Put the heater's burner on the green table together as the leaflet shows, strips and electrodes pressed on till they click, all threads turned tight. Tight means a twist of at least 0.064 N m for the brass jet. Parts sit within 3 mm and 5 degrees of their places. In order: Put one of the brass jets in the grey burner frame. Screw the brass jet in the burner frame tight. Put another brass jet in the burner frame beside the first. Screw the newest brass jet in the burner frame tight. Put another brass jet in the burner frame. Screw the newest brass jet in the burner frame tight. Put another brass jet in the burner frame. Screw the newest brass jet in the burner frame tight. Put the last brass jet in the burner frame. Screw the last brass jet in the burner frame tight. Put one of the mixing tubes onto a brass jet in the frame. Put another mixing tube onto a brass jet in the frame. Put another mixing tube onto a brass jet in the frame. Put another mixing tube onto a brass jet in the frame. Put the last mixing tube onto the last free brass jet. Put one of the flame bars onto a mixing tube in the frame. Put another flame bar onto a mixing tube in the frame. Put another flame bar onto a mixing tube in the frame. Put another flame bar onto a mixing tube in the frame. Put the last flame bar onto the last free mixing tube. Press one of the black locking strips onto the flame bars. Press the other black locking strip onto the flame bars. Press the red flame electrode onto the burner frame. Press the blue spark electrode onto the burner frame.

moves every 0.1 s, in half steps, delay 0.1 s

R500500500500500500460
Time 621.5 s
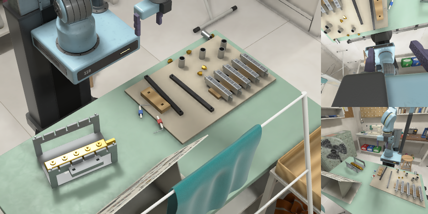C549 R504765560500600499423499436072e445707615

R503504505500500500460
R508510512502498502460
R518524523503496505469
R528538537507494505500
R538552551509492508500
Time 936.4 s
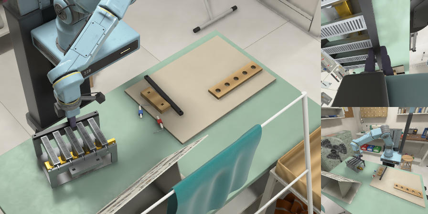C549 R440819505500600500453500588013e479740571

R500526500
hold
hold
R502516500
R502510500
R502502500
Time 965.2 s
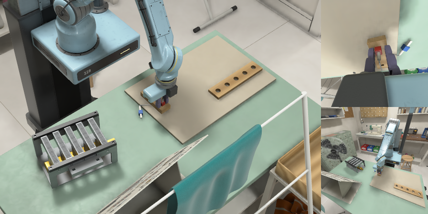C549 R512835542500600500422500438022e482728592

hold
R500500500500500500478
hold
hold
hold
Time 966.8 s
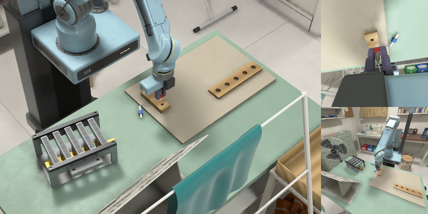C549 R508821537500600500421500439013e478723595

R434474408500508500500
R431478403500508500500
R429480405500506500500
R429478405500506500500
R431478405500508500500
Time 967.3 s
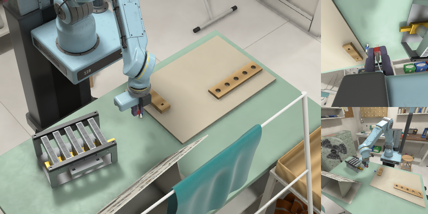C549 R489814512500600500417500444013e470726583

R431480405498508500500
R431480405498508500500
R429480405500506500500
R432488409500506500500
R446516426500506500500
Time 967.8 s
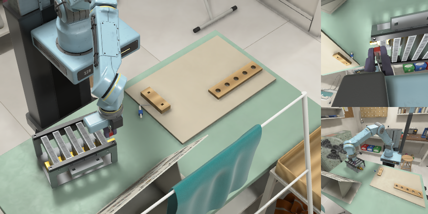C549 R469808486500600500413500450013e462735566

R464542449500504500500
R480546472
R493532491498502500500e506516491
R500516500
hold
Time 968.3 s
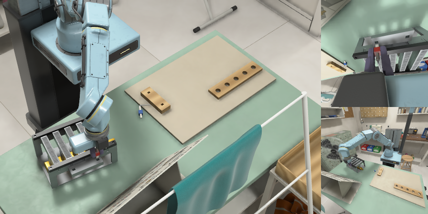C549 R462816476500600500412500453013e458746555

hold
hold
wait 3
R500508500
R500514500
R500516500
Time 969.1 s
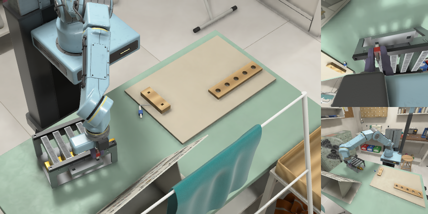C549 R462818476500600500412500453013e459746555

R500514500
R500512500
R500512500
R500510500
R500508500
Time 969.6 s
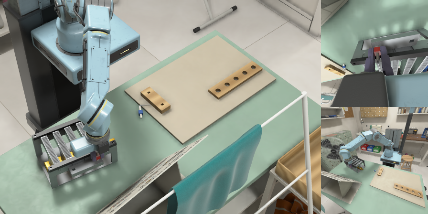C549 R462821476500600500412500453013e459747554

hold
hold
hold
R500508500
R500514500
R500518500
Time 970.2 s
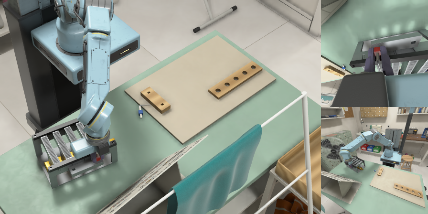C549 R462823476500600500412500453013e459748554

R500518500
R500520500
hold
R500514500
R500508500
R500502500
R500496500
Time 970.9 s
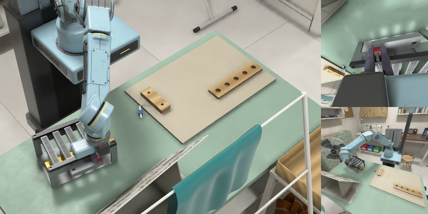C549 R462823476500600499412499453013e459748554

hold
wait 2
R500496500500498500510
R500496500500498500509
hold
hold
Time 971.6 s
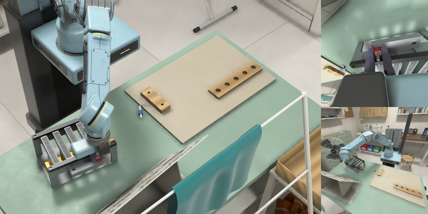C549 R463823476500600499412499452019e459747554

R500494500
R502484500
R502464500
R502442502
R510448522498504500500
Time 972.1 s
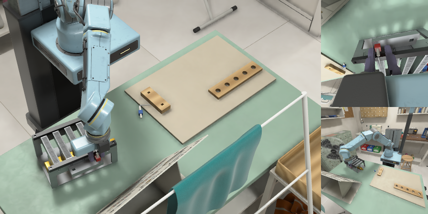C549 R463818476500600500412500452022e459746555

R531476558494510497500
R545504585493516495500
R548516597492518497500
R550524602492518497500
R552524600490518496500
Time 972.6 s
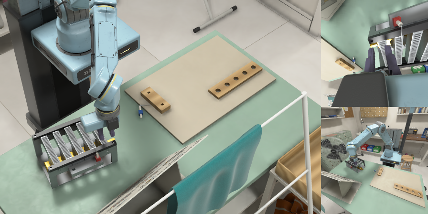C549 R471814493502600494408500462022e463732571

R550524600490518496500e530460576
R550524600492516497500e530468576
R552524602492516499500e526472573
R550524600490518498500
R544528589492516499500
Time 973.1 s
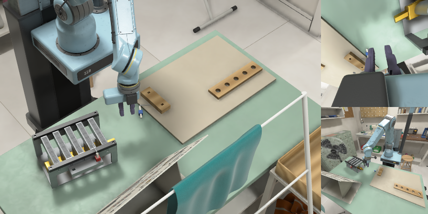C549 R486821521504599485403500477022e470721592

R535538571494512499500
R523540544496508499500
R511532520
R503522507
hold
